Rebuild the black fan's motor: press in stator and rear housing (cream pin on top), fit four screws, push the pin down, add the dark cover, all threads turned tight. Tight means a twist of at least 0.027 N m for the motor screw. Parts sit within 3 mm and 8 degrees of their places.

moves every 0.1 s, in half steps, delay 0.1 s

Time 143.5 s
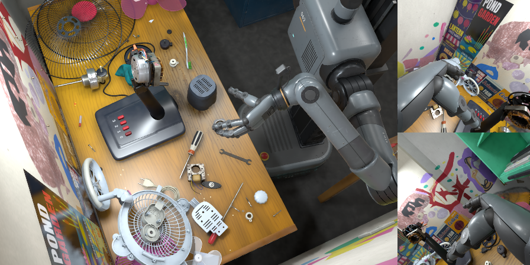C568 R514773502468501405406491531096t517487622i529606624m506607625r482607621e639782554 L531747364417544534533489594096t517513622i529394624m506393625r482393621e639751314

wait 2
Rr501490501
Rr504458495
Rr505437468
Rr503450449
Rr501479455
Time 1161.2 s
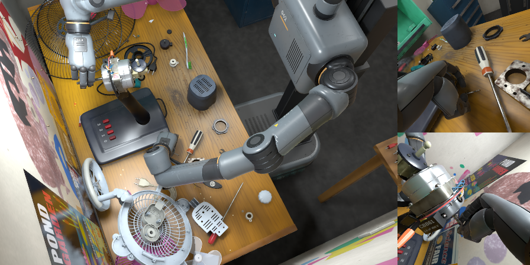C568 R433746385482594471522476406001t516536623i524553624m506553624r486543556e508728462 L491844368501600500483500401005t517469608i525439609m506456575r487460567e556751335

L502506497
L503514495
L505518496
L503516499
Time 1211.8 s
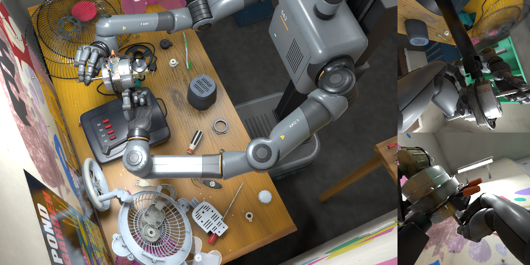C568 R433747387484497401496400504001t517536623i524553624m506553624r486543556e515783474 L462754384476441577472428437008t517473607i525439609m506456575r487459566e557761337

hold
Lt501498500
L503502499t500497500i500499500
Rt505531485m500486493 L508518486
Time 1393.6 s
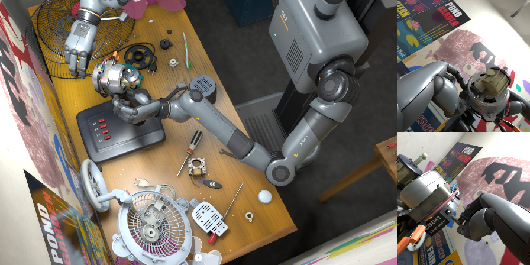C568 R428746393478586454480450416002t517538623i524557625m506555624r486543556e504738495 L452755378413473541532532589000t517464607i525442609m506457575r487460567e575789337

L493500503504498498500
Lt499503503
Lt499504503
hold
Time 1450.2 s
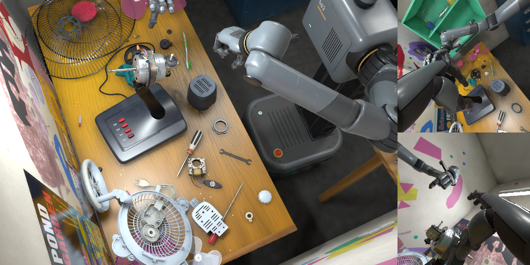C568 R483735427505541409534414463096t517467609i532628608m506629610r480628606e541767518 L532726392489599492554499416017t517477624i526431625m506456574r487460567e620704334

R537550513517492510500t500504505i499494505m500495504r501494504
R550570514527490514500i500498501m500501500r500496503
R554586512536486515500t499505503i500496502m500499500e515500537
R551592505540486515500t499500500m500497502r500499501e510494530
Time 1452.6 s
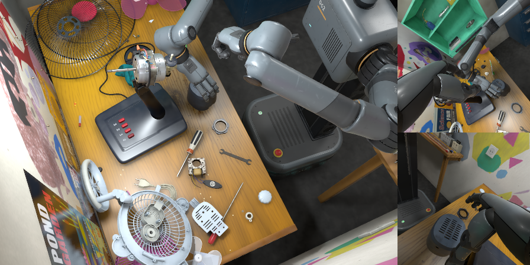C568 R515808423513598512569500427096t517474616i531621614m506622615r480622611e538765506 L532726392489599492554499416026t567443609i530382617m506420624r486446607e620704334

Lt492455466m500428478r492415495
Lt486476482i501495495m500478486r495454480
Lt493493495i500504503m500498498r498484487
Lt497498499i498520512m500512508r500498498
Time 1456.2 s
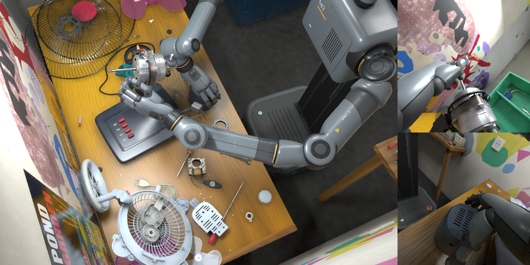C568 R519826426513598512568500427096t517477617i530618617m506618618r481618615e541772509 L472744386472503596593525526000t567405579i527419605m506415611r484421606e596758339

Rt500505502i499493504m500495503r501494504
Rt500505502
Ri499495503m500496503r501494503
Rt500502501i499495503m500495503r501493503
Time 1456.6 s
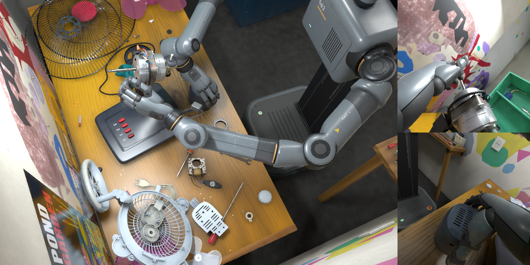C568 R519826426513598512568499427096t517481618i530611621m506614621r482612619e541772509 L472744386472504596593525526000t567405579i527419605m506415611r484421606e596758339

Ri499495503m500495503
Rt500503502m500495503r500496502
Rt500504503i500500499m500495502r500496501
Rt500502501m500495501r500495500
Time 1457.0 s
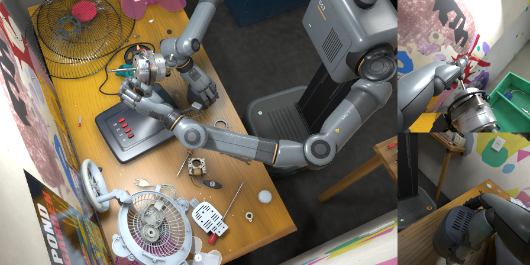C568 R519826426513598511568499427096t517481619i529608623m506607625r482605621e541772509 L472743386472504596593525526000t567405579i527419605m506415611r484421606e596758339

Rt500500499m500495500
Rt500498499m500496500r500496500
Rt500493497m500495500r500495500
Rt500494497m500495500r500495500
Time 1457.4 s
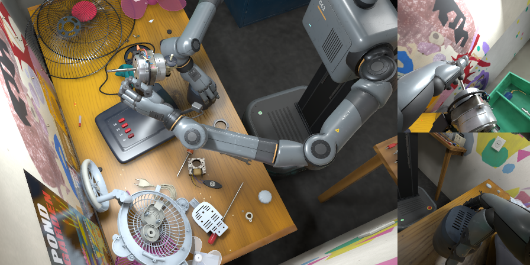C568 R519826426513598512568500427096t516474616i529608623m506601625r483599621e541772509 L472743386472503596593525526000t567405579i527419605m506415611r484421606e596758339

Rm500495500r500495500
Rm500495500r500495500
Rm500495500r500495500
Rt500501501i500501500m500501500r500501500
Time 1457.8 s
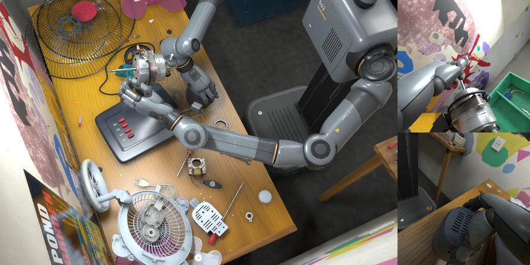C568 R519826426513598512568499427096t516469613i529605624m506596625r483592621e541772509 L472743386472503596593525526000t567405579i527419605m506415611r484421606e596758339

Rt500510506i500493502m500498500
Rt500519509i499488503m500495500
Rt499521509i499485504m500490500
Ri499488503m500489500
Rt500519507i499487503m500488500r500499500
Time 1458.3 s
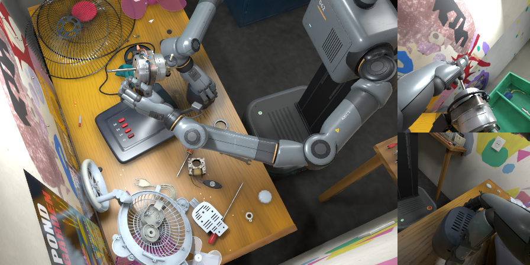C568 R519826426513598512568500427096t516476617i529601625m506597625r483595621e541772509 L472743386472503596593525526000t567405579i527419605m506415611r484421606e596758339

Ri499486503
Rt500514505i500490502m500491499
Ri500491502m500491500
hold
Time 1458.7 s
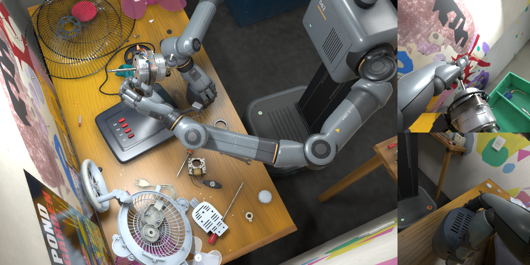C568 R519826426512598512568501427096t516480619i528599626m506596625r483594621e541772509 L472743386472504596593525526000t567405579i527419605m506415611r484421606e596758339

R502490501i500489503m500489500 L500502507
R502468501i499487503 L501502514
R506440501 L501502522
R514420504t499512504i499487503m500488500e492470516 L503502523
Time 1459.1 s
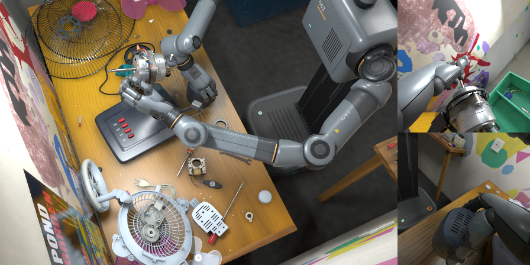C568 R519819426513598512568500427096t516480619i528599626m506596625r483594621e540770511 L472744389472503596593525526000t567405579i527419605m506415611r484421606e595759339

R521408496502500513500e489454519 L504502524
R521400480504502533500 L504502524499500497500
R525394466506502548500 L501502517
R529394459510502557500 L501500505500500500500
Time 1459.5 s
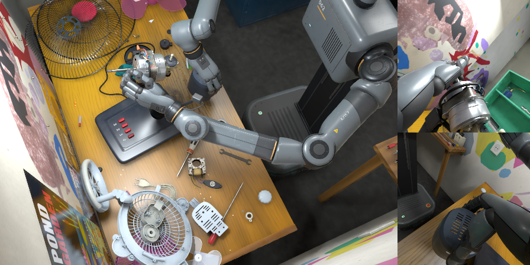C568 R523798422492599515566516426096t516480619i528598626m506595625r483594621e537759513 L473744393472504596593524526000t567405579i527419605m506415611r484421606e595760339

R531400456512502561500t500511504i500489502m500489499 L502502501
R533410457514500562500
R534422460518498563500 L500500500
R532436466521494562500t500521505i499485499m500483498r500496500
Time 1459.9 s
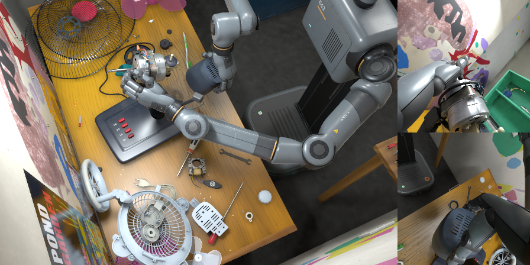C568 R528778414449582526550552431096t516478618i528595627m506594625r483594621e534745502 L473745393472504596593525526000t567405579i527419605m506415611r484421606e595760339

R530454474523488558500i499485499r501492500
R526470481526484558500e507440431
R519482488528480557500i499484500m500478498r500496500e515418441
R511488497531474554500t498516503i499483501e523406455
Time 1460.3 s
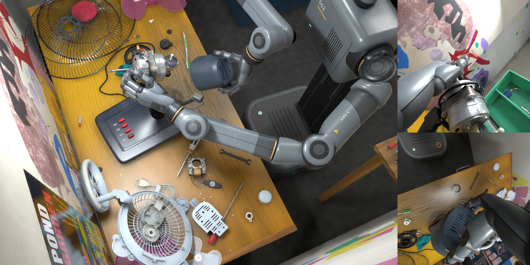C568 R532769409417547531526582448096t518483620i528596625m506597625r483591621e535730488 L473745393472504596593524526000t567405579i527419605m506415611r484421606e595760339

R504494505531470549500e527412467
R497496510530470546500e527428474
R488494512529468548500
R483490513528466547500t497516503i499482502
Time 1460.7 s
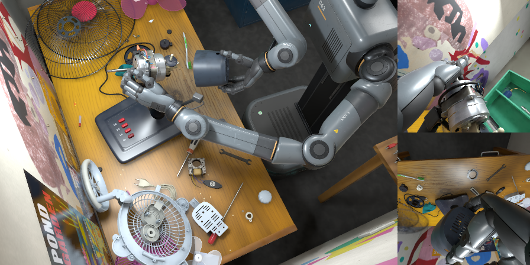C568 R531767410402506516502596473096t518483620i528596625m506597625r483591621e540715482 L473745393472504596593525526000t567405579i527419605m506415611r484421606e595760339

R477488514526466546500i499482502
R473484514525466543500i500482501
R468484506518474532500i500482501
R459486494508488514500t496516503i500482501m500477499
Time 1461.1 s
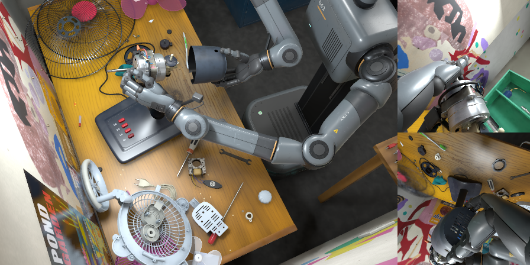C568 R525762412403476491477597488096t517483620i528596625m506596625r483591621e542710484 L473745393472504596593525526000t567405579i527419605m506415611r484421606e595760339

R464490490i500482501
R483494494i500482501
Ri500482501
Ri500482501
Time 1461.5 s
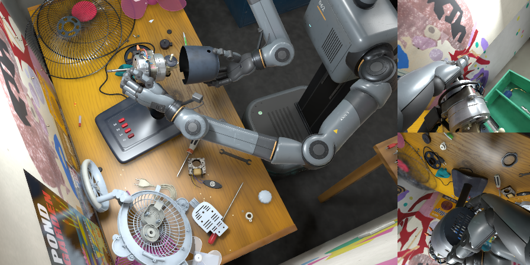C568 R520761410404475490476596489096t517483620i528596625m506597625r483591621e542709486 L473745393472504596593524526000t567405579i527419605m506415611r484421606e595760339

Ri500483501 L502498501
Ri500483501
R497500501501500503500t497517503i500483501
R488498500500494507500i500483501 L502500501
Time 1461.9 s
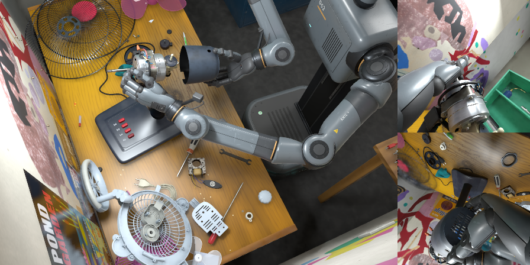C568 R520761410404474490475596489096t517483620i528596625m506597625r483591621e542709486 L473745393472504596593524526000t567405579i527419605m506415611r484421606e595760339

R479494496500490512500i500483501 L503500502
R473492495499492509500i500483501m500477498 L505500503498500499500
R473494495501494505500i500483501
R474494493i500483501
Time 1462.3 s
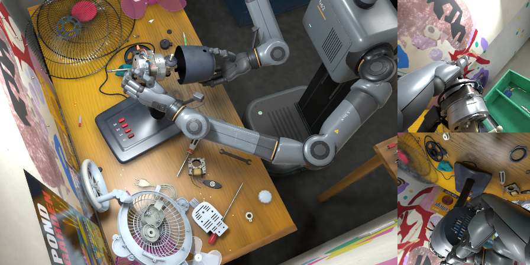C568 R515759409406468485470595488096t517483620i528596625m506597625r483591621e541709488 L474745394472505596593524526000t567405579i527419605m506415611r484421606e596760339

R476492493i500483501m500478498 L502500501
R486496496i500483501
R496498500i500483501e503494499
Ri500483501r500497501
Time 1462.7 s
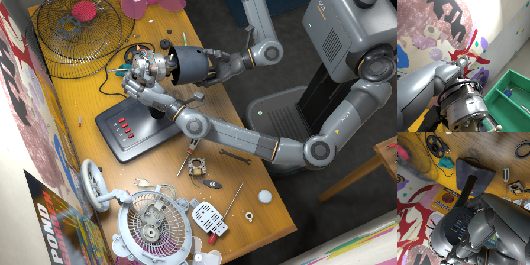C568 R512759408407468484470594488096t517483620i528596625m506597625r483591621e542709489 L474745394472505596593524526000t567405579i527419605m506415611r484421606e596760339

Ri500483501
R498500499i500483501
R486496496i500483501r500498500
R476494493497500501500t498517503i500483501
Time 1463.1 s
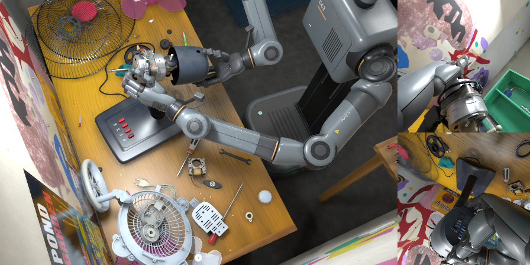C568 R511758408407468484470594488096t516483620i528596625m506597625r483591622e542708489 L474745394472505596593524526000t567405579i527419605m506415611r484421606e596760339

R472492492i501483501
R470492491i501483501r500498500
R471490490i501483501
R471492490i501483501
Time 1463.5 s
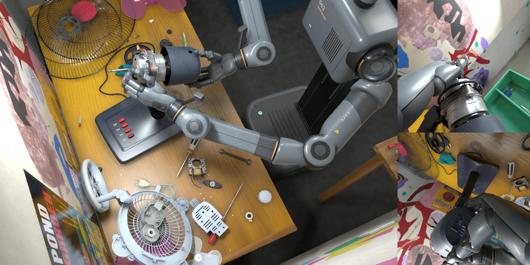C568 R504756406407467485469594487096t516483620i528596625m506597625r483592622e541709490 L474745394472505596593524526000t567405579i527419605m506415611r484421606e596760339

R471492490498498499500i501483501
R470492491i501483501
R472492492i501483501
R475492492499500502500i501483501
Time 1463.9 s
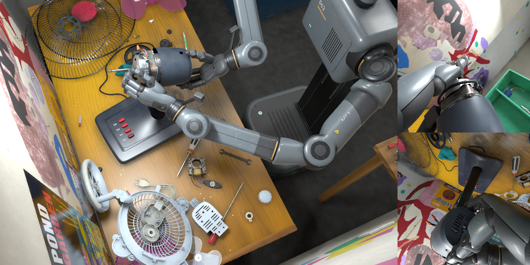C568 R498755404407468484470594486096t516483620i528596625m506597625r483592621e541709491 L474745394472505596593524526000t567405579i527419605m506415611r484421606e596760339

R484494495i501483501
Ri501483501r499498500
Ri501483501r499498500
Ri501483501r499497500
Ri501483501r499497500
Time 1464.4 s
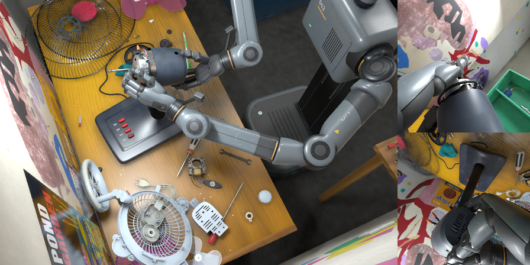C568 R496754404407467484469594485096t516483620i528596625m506597625r483591621e541710490 L474745394472505596593524526000t567405579i527419605m506415611r484421606e596760339

Ri501483501r499497500
R500496500i501483501r499497500
R500492500501500498500i501483501r499497500
R498492499i501483501r499497500
R497494498501500498500i501483501r499497500
R497496498i501483501r499497501
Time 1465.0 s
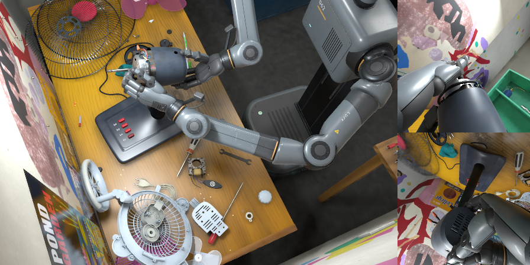C568 R495753403407468484470594486096t516483620i528596625m506597625r483591621e541709491 L474745394472505596593524526000t567405579i527419605m506415611r484421606e596760339

Ri501483501r499497501
Ri501483501r499497500
Ri501483501r499499500
Ri501483501r499499500
Ri501483501r499498500
Ri501483501r499498500
R496498500i501483501r499498500 L502500501
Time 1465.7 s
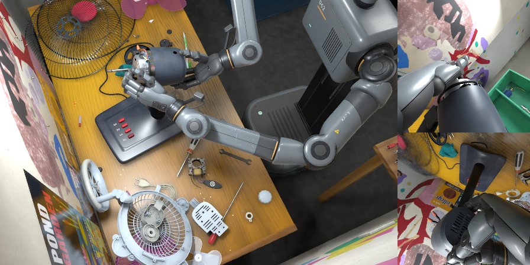C568 R495753403406468484470594486096t516484620i528596625m506597625r483592622e541709491 L474745394472505596593524526000t567405579i527419605m506415611r484421606e596760339

R494496499i501483501r499498500
R492496498501502498500i501483501r499498500 L503500499
R492498498i501483501r499497500 L504500500
Ri501483501r499497500
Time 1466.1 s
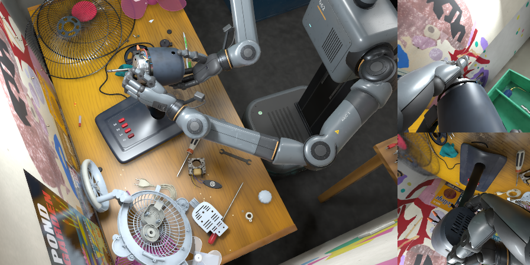C568 R494753403406469485471595487096t516484620i528596625m506597625r483592621e541709490 L474745394472505596593524526000t567405579i527419605m506415611r484421606e596760338

Ri501483501r499497500
Ri501483501r499497500 L499502502498500499500
Ri501483501r499497500
Ri501483501r499497501 L500500500
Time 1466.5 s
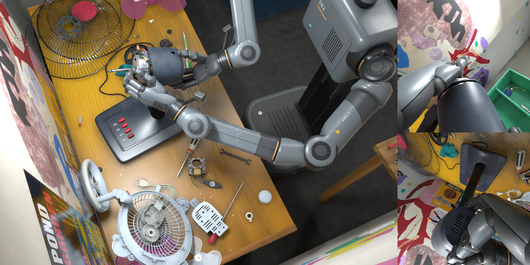C568 R494753403406469485471595487096t516484620i528596625m506597625r483592621e541709490 L475745394472505596593524526000t567405579i527419605m506415611r484420606e597760338

R496498500i501483501r499497501
R492496498i501483501r499497500e504494498 L502502501r500502500
R486494496i501483501r499499500 L506502501
R482494496500500500500i501483501r499498500 L506502501
R478492494i501483502r499498500 L505502503
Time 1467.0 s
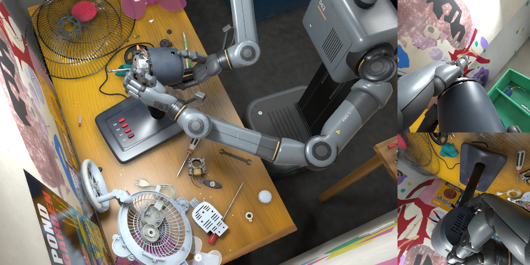C568 R493752403406469484471595487096t516484620i528596624m506597625r483592622e542708490 L475745394472506596593524526000t567405579i527418605m506415611r484419606e597760338

R475492494i501483502r499498500 L507504504r500505499
R480494495t500525504m500483498r500497500 L508504507i500503500
R480494495 Lr501507498
Li500505499r501509498
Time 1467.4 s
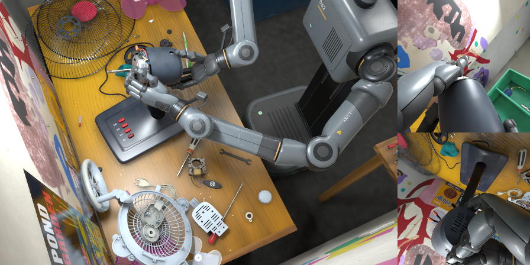C568 R492752403406469484470595487096t518484621i528597625m506598624r483592621e542708490 L476745394472506596593525526000t567405579i528415605m506414611r484416606e598760338

Li499506499r501510498
L503504507i499507499
R489496495 L500502504m500502500r501511497
R497498498 L495502504i499507499r501511497
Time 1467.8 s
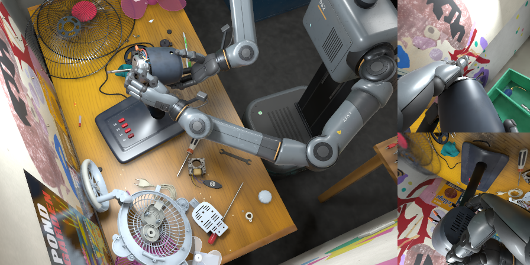C568 R493752403406468485470595488096t518485621i528598625m506598624r483592621e542708490 L475745394472506596593525526000t567405579i527418605m506415611r484419606e597760338

R501500498 L492500502m500501500r501510497
R504500500 L493500500i500504499m500499500r501508498
R505500499 Lm500499500
L501500498i500499500
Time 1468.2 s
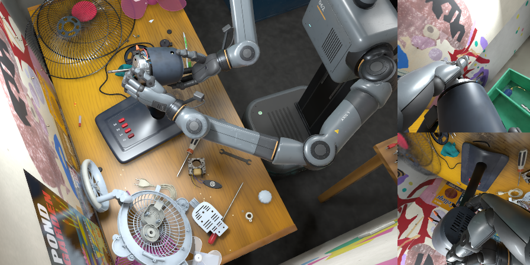C568 R493752403406468485470594487096t518485621i528598625m506599624r483593621e542708490 L474745394472506596593525526000t567405579i527423604m506415611r485425604e596759339

Li500496501r500502499
Lr500501500
hold
R507500500 Li500499500r500500501
R509502501 Lr500499500
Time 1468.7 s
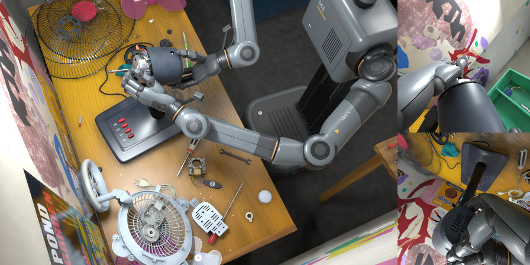C568 R493752403406468485470594487096t518486621i528598625m506599624r483593621e542708490 L474745394472506596594524526000t567405579i527420605m506415611r485425605e596759339

R512502500 Lr500499500
Lr500498500
Lr500497501
R507502500
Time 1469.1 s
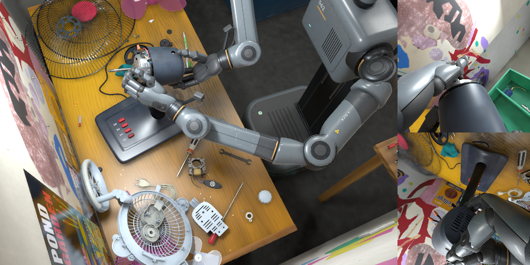C568 R494752403407468485469594487096t518486621i528598625m506599624r483593621e542708490 L474745394472506596594524526000t567405579i527419605m506415611r484423605e596760339

hold
Rt500522503m500481499
Rt500515503i499487501m500486500r500498500
R505502499t500504501i500496500m500496500r500499500 L500498500
Rt500499500i500501500m500501500r500501500 L498498499
R503502499t500499500m500501500r500501500 L497498498
R501500498t500499500i500502501m500502500r500502500 L496498495
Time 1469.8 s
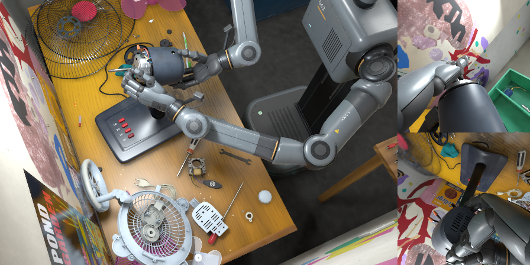C568 R494753403406469485470595487096t518483621i528600624m506600624r483594621e542708490 L473745394472506596594524526000t567405579i527419605m506415611r484421606e596759339

R498498499t500499500i500502501m500502500r500503500 L497496489
R502500501t500497499i501505499m500506500r499509500 L499496478
R519504507t499495496i501509495m500511497r499516497 L502496459
R539508512t499491495i502516490m500515494r498518494 L506494440
